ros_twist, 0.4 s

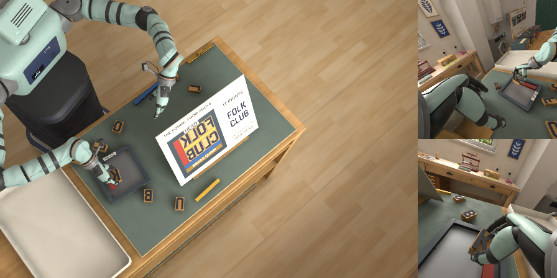R 563 -194 85, 28 36 -89, 81 -59 1, 31, tips 14 9 105, 13 69 106, 5 37 54. L 581 63 282, -30 -30 -91, -70 71 -1, 41, tips 13 -2 104, 13 -76 105, 5 -36 62. Base. Camera 1037 -436 1814, -14 31 -94, 84 54 6

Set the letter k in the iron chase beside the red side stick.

right_twist: {linear: {x: -0.095, y: 0.049, z: -0.031}, angular: {x: 0.00, y: 0.00, z: 0.43}}
right_gripper: {position: 0.015}
right_thumb: {thumb_x: 0.002, thumb_y: 0.042, thumb_z: -0.010}
right_index: {index_x: 0.003, index_y: -0.039, index_z: -0.010}
right_middle: {middle_x: 0.000, middle_y: 0.000, middle_z: 0.000}
left_twist: {linear: {x: 0.000, y: 0.000, z: 0.000}, angular: {x: 0.00, y: 0.00, z: 0.00}}
left_gripper: {position: 0.041}
left_thumb: {thumb_x: 0.000, thumb_y: 0.000, thumb_z: 0.000}
left_index: {index_x: 0.000, index_y: 0.000, index_z: 0.000}
left_middle: {middle_x: 0.000, middle_y: 0.000, middle_z: 0.000}
cmd_vel: {linear: {x: 0.000, y: 0.000}, angular: {z: 0.000}}
